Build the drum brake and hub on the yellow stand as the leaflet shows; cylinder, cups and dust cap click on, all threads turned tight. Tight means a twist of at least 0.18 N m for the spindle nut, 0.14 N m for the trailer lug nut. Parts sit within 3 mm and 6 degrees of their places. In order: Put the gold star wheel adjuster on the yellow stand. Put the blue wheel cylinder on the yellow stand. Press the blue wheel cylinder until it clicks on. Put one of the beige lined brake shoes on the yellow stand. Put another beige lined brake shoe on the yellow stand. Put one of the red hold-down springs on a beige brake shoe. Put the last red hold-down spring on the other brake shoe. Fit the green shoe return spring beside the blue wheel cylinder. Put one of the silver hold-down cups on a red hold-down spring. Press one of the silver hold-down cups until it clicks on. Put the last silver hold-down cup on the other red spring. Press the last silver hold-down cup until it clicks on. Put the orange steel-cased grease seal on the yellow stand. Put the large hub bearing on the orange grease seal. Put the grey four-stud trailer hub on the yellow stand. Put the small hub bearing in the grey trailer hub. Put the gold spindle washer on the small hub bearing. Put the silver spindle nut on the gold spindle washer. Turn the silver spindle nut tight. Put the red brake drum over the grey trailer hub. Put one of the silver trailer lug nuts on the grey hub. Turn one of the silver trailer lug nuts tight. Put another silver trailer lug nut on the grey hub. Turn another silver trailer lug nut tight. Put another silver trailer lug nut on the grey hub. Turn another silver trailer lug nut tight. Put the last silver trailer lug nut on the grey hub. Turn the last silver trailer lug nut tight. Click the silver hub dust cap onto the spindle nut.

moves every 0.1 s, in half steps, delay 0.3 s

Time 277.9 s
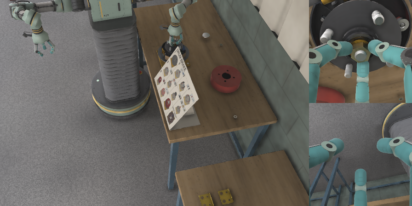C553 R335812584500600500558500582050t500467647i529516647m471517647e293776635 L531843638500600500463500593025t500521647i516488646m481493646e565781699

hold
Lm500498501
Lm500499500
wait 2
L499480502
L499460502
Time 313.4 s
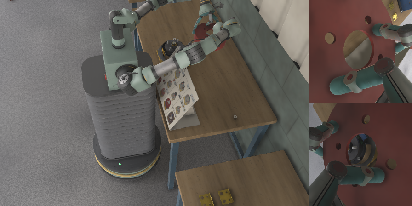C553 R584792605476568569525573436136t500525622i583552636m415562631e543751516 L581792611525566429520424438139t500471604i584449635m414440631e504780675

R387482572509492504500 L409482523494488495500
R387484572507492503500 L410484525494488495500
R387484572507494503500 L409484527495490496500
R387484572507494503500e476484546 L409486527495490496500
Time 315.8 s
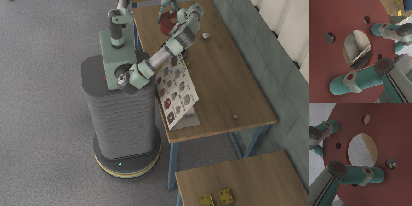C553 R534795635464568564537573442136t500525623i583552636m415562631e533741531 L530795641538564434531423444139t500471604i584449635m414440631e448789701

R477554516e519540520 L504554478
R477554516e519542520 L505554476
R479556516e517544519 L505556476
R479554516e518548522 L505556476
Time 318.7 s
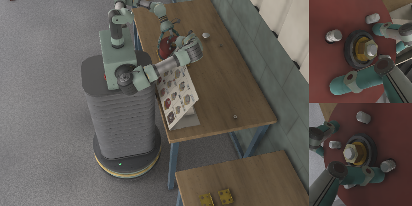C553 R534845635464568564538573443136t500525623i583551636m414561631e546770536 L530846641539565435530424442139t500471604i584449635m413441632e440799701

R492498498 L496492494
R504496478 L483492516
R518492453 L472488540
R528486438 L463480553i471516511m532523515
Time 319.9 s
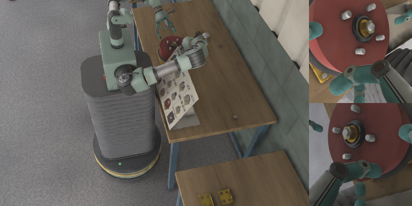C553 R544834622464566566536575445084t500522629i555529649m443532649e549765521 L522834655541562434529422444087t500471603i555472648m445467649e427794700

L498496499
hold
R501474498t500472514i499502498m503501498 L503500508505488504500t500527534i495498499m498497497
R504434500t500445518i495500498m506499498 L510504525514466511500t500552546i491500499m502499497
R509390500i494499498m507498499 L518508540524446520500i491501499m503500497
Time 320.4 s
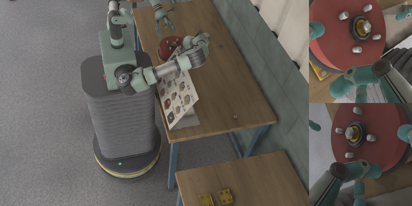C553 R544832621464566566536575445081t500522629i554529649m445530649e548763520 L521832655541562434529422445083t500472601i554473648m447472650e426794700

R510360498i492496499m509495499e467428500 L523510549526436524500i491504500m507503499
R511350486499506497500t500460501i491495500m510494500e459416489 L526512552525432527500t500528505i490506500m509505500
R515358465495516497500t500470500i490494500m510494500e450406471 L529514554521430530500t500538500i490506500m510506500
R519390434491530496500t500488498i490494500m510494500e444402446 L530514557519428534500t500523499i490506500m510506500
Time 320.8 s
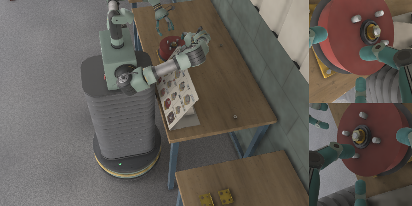C553 R546823622464566566535575445077t500475646i550529647m450529647e546759519 L523833659547569445542428445070t500515644i547473647m449471647e425793700

R519432400485544495500t500510499i490494500m510494500 L531514555517428535500t500500498i489506500m510506500
R521468379483552494500t500513500i490494500m509495500 L531516555514428536500i489506500m511506500
R519486369480556495500t500512500i495497500m505497500e454442444 L530520552509428537500t500489499i489507499m511506499e595512501
R518492366479558497500t500512500i496498500m503498500e417422433 L526530548504428538500t500488500i495503500m511506500
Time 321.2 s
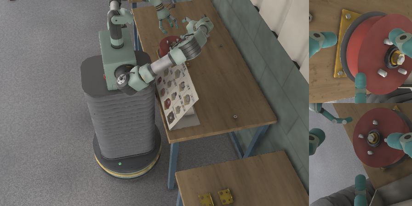C553 R549798615473569567530572438078t500445647i537521647m464521647e535738510 L529837671548585478577447463075t500552647i534480647m461478647e434795701

R519494369479558499500t500503499i497499499m502499499e415430441 L521544539501428538500t500488500i495503500m510506500
R518494366478558500500t500511497i484491495m515491495e414438447 L516556528497430539500t500488500m504502500
R519494369479558503500t500505500i499499500m501500500e430458446 L511562519493430537500t500495499i498501499
R519494369478558505500m497502501e438468450 L509562513490432535500t500489497i486508494m515508494
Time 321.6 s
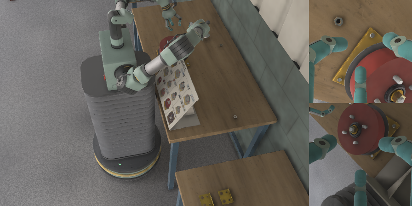C553 R553796596494576565512565425058t500459647i531517647m470517647e526728498 L533841680535594498593465494049t500539647i523487647m472484647e446797701

R521494370479558507500t500500501e448476451 L508562511486434533500t500497500i500500499m503501500
R521494368479558507500e462490446 L505548507488448525500t500492498i491505496m510506496
R521494368480558510500i501501500e477504438 L503530504492468516500t500481491i480511487m521512487
R521496370481558511500e489516430 Lt500501501i505497502m495498502
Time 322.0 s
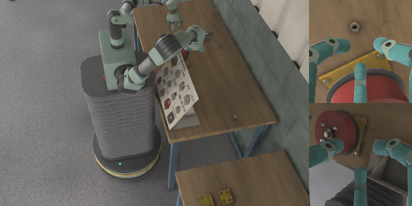C553 R558796570515584551480554418048t500466647i527515646m473515646e509717486 L535853685510599504591490539025t500524645i515491644m483490644e463800699

R522496371482558514500e497524432
R523494369482558514500e503530435 Li514491507
R525494370483560516500e506534436 Lm494496502
R523496369485560517500e510538438
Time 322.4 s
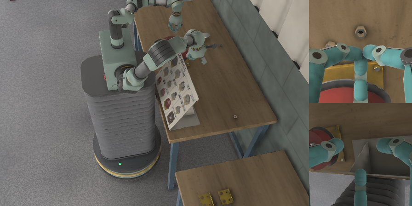C553 R561795550524590536453544423050t500467647i528516647m472516646e505718477 L536858686500600500583501556003t500513641i507497640m493496640e466802697

R521502370487558518500e513542440
R520506367489558519500e515546441
R518508366490558522500e517550442
R518508366491558522500e518552444
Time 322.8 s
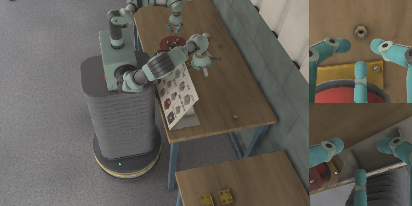C553 R566795525525595517423530444050t500467647i528516647m472516646e505725461 L536858686500600500583500556032t500524646i521488647m479488646e466802697

R520508367494558522500e518554449
R520508367496558522500e516554452
R519510369499558521500e516556457
R515508376499552521500e516554461
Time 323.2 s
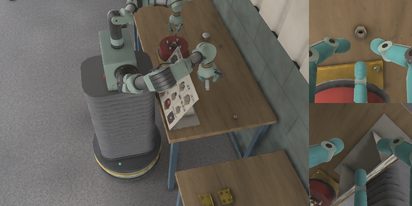C553 R569796505518598506407519469050t500467647i528516647m472517646e506731453 L536858686500600500583500556032t500524646i521488647m479488647e466802697

R512510392500546518500e518552467
R508506424500532513500e516540477
R503504457501518507500
hold
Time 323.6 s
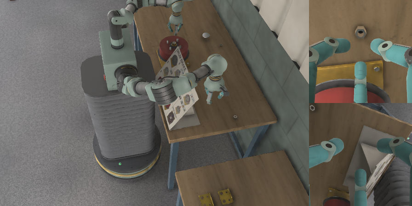C553 R572798482506600500400506502050t500467647i528516647m472517646e508741444 L536858686500600500583500556032t500524646i521488647m479488647e466802697

hold
hold
hold
hold
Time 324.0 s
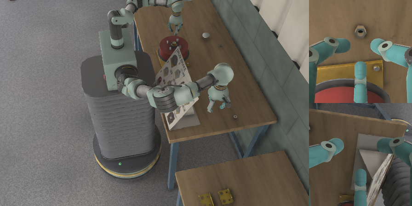C553 R573799472500600501401500517050t500467647i528516647m472517646e510747440 L536858685500600500583500556032t500524646i521488647m479488647e466802697

hold
L498496499
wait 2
L498520499
L498544499501500498500
L498568499
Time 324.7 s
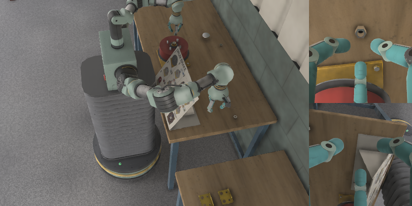C553 R573799472500600500401500517050t500467647i528516647m472517646e510746441 L536858686500600500583500556032t500524646i521488647m479488647e466802697

L500576500
L498570499
L498556499
L498532499
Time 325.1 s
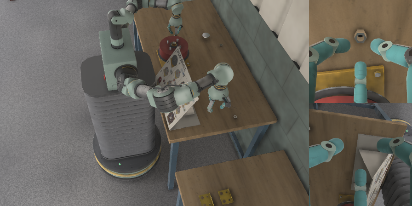C553 R573799472500600501401500517050t500467647i528516647m472517646e510746441 L536864686500600500583500556032t500524646i521488647m479488647e466804697

L498514499
hold
hold
hold
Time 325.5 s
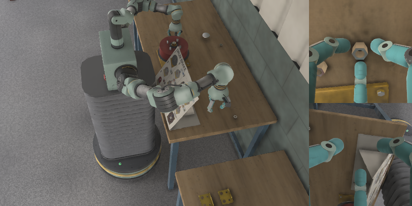C553 R573799472500600500401500517050t500467647i528516647m472517646e510746441 L536875686500600500583500556032t500524646i521488647m479488647e466809697

Lt500496500i496502500m504502500
Lt500495500
Li496503500m504502500
Lt500495500i496503500m504502500
Lt500495500i496503500m504502500
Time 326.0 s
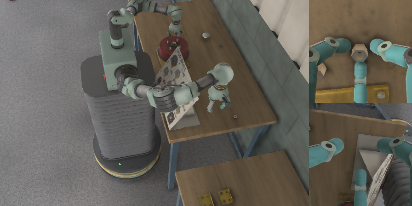C553 R573799472500600500401500517050t500467647i528516647m472517646e510746441 L536876686500600500583500556028t500522646i519489647m481489647e466809696

Lt500495500i495502500m504503500
Lt500495500i495502500m505503500
Lt500497498i494503497m506503497
Lt500490494i486508491m514508491
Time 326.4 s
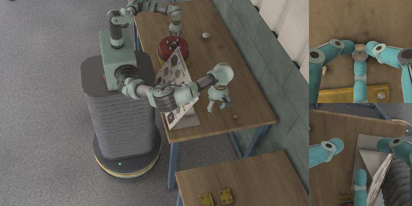C553 R573799472500600500401500517050t500467647i528516647m472517646e510746441 L536876686500600500583500556017t500515647i514492647m485491647e466809696

Lt500484490i479513485m522512485
Lt500483491i478513485m522512485
L498490499
L498482499
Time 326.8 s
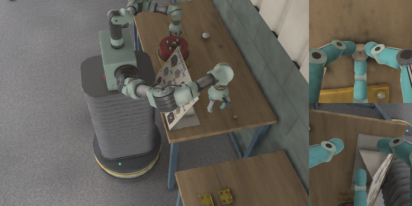C553 R573799472500600500401500517050t500467647i528516647m472517646e510746441 L536876686500600500583500556013t500514646i513493646m487493646e466809696

L498468499m521512486
L496460498
L498452499
L498452499
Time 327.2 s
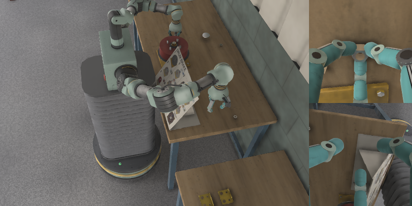C553 R573799472500600500401500517050t500467647i528516647m472517646e510746441 L536874686500600500583500556013t500514646i513493646m487492646e466809697

L498464499
hold
hold
hold
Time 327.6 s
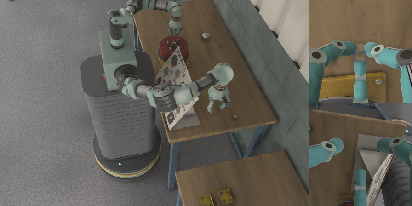C553 R573799472500600500401500517050t500467647i528516647m472517646e510746441 L536866686500600500583499556013t500514646i513493646m487493646e466805697

hold
L494472490500474500500
L490446480500448500500
L486424469500426500500
L485418462500418500500
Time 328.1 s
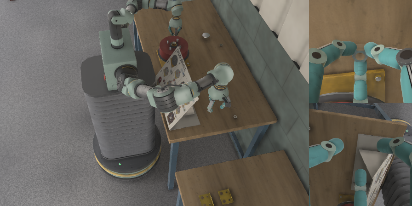C553 R573799472500600500401500517050t500467647i528516647m472517646e510746441 L536866686500600500583500556013t500514646i513493646m487493646e466805697

L482418458500414500500
L481422456500414500500
L481428448500414500500
L478434440498414499500
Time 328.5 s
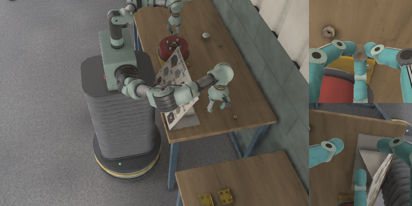C553 R573799472500600500401500517050t500467647i528516647m472517646e510746441 L534855681500600500557500582013t500514646i513493646m487493646e466802698

L473446431497414501500
L471460426497414501500
L469470421499414502500
L468474418500412500500e529500492
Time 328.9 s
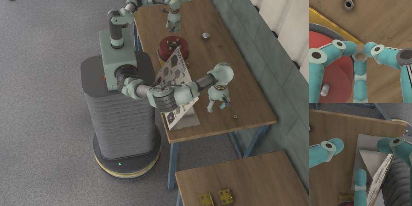C553 R573799472500600500401500517050t500467647i528516647m472517646e510746441 L531842671501600500503500600013t500514646i513493646m487493646e467799697

L467478417500412500500e529496492
L468482420500414500500e532488489
L469496425497420501500e533504487
L475512437497432501500
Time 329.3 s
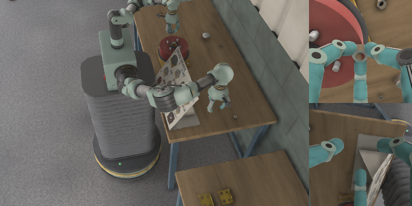C553 R573799472500600500401500517050t500467647i528516647m472517646e510747441 L526837658500600500453500589013t500514646i513493646m487493646e471799696

L482516458497454501500
L490508480
L496500494500492500500
hold
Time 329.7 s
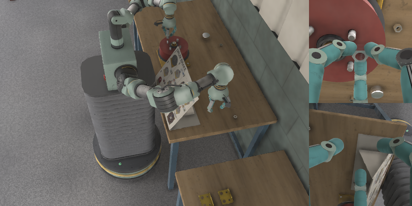C553 R573799472500600501401500517050t500467647i528516647m472517646e510746441 L521836647500600500422500563013t500514646i513493646m487493646e475800695

L497498501
hold
hold
hold
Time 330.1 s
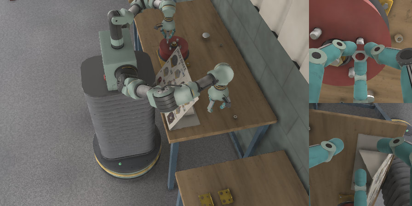C553 R573799472500600501401500517050t500467647i528516647m472517646e510746441 L520838644500600500416500554013t500514646i513493646m487493646e477802694

L497498501
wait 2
L500504500500486500500
L500512500500474500500
L500516500500464500500
L500520500500464500500
L498522499500474500500
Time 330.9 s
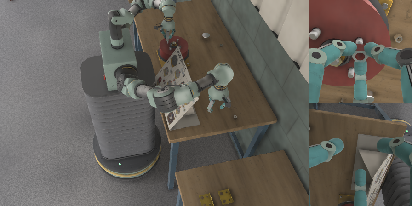C553 R573799472500600501401500517050t500467647i528516647m472517646e510746441 L520838644500600500415500553013t500514646i513493646m487493646e476802694

L497524501
L497518501
hold
hold
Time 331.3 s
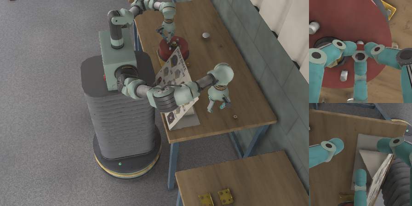C553 R573799472500600501401500517050t500467647i528516647m472517646e510746441 L521841644500600500406500535013t500514646i513493646m487493646e477805694

hold
hold
L497502501500536500500
L499502502500572500500
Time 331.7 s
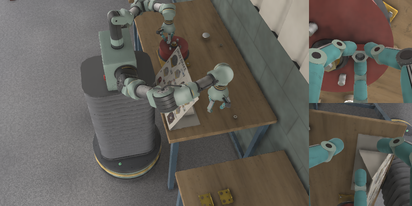C553 R573799472500600501401500517050t500467647i528516647m472517646e510746441 L521843644500600500406500533013t500514646i513493646m487492646e476807694

L499502502500608500500
L499502502500626500500
L499502502500638500500
L497502501500642500500
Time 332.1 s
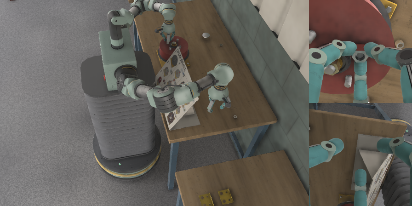C553 R573799472500600501401500517050t500467647i528516647m472517646e510746441 L521843644500600500416500555013t500514646i513493646m487493646e476806694

L498502499500644500500
L498502499500642500500
L498502499500642500500
L498502499500644500500
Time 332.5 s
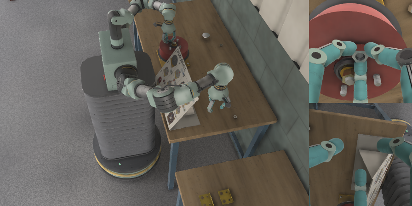C553 R573799472500600501401500517050t500467647i528516647m472517646e510746441 L521843644500600500491500600013t500514646i513493646m487493646e475800695

L498502499500644500500
L496502498500644500500
L496502498500642500500
L496502498500642500500
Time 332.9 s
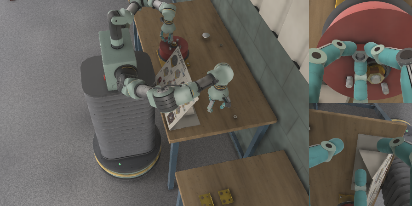C553 R573799472500600500401500517050t500467647i528516647m472517646e510746441 L521844644500600500568500573013t500514646i513493646m487493646e474796695

L496502500500644500500
L496502500500644500500
L496502500500644500500
L496502500499642502500
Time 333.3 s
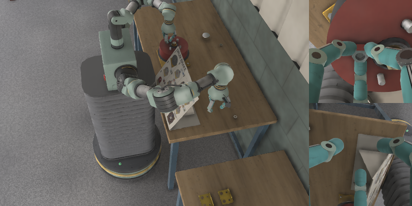C553 R573799472500600501401500517050t500467647i528516647m472517646e510746441 L521844644500600500600500499013t500514646i513493646m487493646e473792695

L496502500499644502500
L496502500499644502500
L496502500500644500500
L495502502500642500500
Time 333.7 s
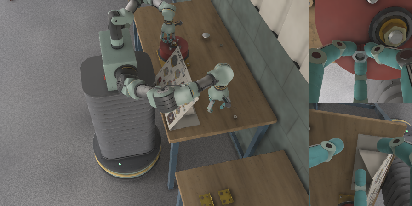C553 R573799472500600501401500517050t500467647i528516647m472517646e510746441 L521844644500600500566500425013t500514646i513493646m487493646e473789695

L495502502500642500500
L495502502500642500500
L496502503500644500500
L496502503500644500500
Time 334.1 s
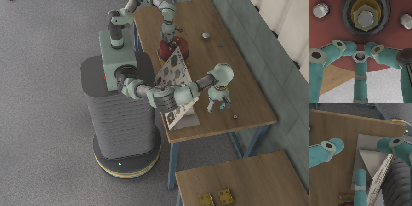C553 R573799472500600501401500517050t500467647i528516647m472517646e510746441 L521844644500600500498500400013t500514646i513493646m487493646e472787695

L496502503500644500500
L496502503502634501500
L496502503502596501500
L497502501500552500500
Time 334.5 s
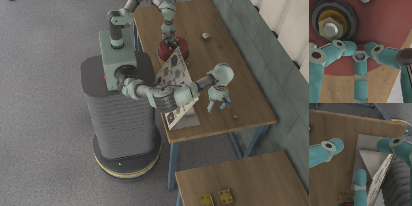C553 R573799472500600501401500517050t500467647i528516647m472517646e510746441 L521844644501600500424500434013t500514646i513493646m487493646e472784695

Lt500484491i479513485m520511487
hold
hold
hold
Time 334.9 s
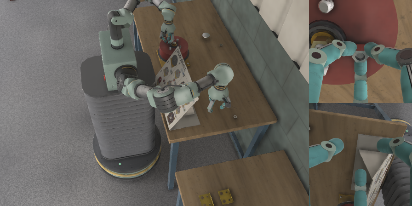C553 R573799472500600501401500517050t500467647i528516647m472517646e510746441 L521844644500600500402500481013t500514646i513493646m487493646e472782695

L497500501500498500500t500492496i489507494m511506495
L497498501500492500500t500500501i500500501m501500500
L497486501500478500500t500501500i501499500m499499500e504490495
L497474501500458500500t500502500i502499500m498499500
L497474501500424500500t500502499i502499499m498499499
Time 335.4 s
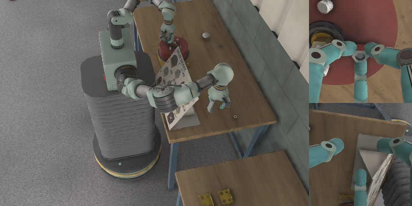C553 R573799472500600501401500517050t500467647i528516647m472517646e510746441 L521844644500600500402500480015t500515646i514493646m486492646e472782695

L497482501498392499500i501499499
L497492501496372498500t500502500i501499500
L497496501496364498500i501499500
R497498501 L497498501496362498500t500502501m499499501
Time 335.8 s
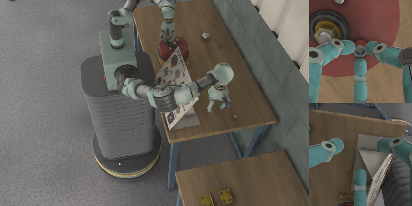C553 R573799472500600501401500517050t500467647i528516647m472517646e510747441 L521841644500600500412500452019t500517646i516492646m485491646e472781695

L497498501495360497500
L496498500494360499500
L496498498494360499500t500501500i501499500m499500500
L498498499494360499500
